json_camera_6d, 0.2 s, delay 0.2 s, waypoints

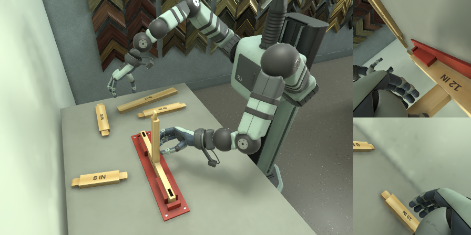R -203 -97 898, 3 83 56, -93 23 -29, 62, tips 13 3 105, 18 77 106, 3 78 105, -10 76 102. L -49 97 741, -89 44 -13, 38 55 -74, 27, tips 11 -18 104, 17 -58 105, 4 -58 105, -11 -57 102. Base. Camera 637, 1 -78 -63
{"right": {"position": [-0.203, -0.097, 0.898], "rotation": [0.372, 0.511, -0.775, -0.928, 0.231, -0.293], "gripper": 0.062, "thumb": [0.013, 0.003, 0.105], "index": [0.018, 0.077, 0.106], "middle": [0.003, 0.078, 0.105], "ring": [-0.010, 0.076, 0.102]}, "left": {"position": [-0.049, 0.097, 0.741], "rotation": [0.254, 0.709, 0.658, 0.376, 0.555, -0.742], "gripper": 0.027, "thumb": [0.011, -0.018, 0.104], "index": [0.017, -0.058, 0.105], "middle": [0.004, -0.058, 0.105], "ring": [-0.011, -0.057, 0.102]}, "base": [0.000, 0.000, 0.000]}

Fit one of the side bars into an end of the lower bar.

{"right": {"position": [-0.289, -0.048, 0.910], "rotation": [0.371, 0.505, -0.779, -0.928, 0.225, -0.297], "gripper": 0.056, "thumb": [0.013, 0.006, 0.105], "index": [0.018, 0.074, 0.106], "middle": [0.003, 0.074, 0.105], "ring": [-0.010, 0.074, 0.102]}, "left": {"position": [0.014, 0.072, 0.725], "rotation": [0.251, 0.710, 0.658, 0.378, 0.554, -0.742], "gripper": 0.045, "thumb": [0.012, -0.009, 0.104], "index": [0.017, -0.070, 0.105], "middle": [0.004, -0.070, 0.105], "ring": [-0.011, -0.069, 0.102]}, "base": [0.000, 0.000, 0.000]}
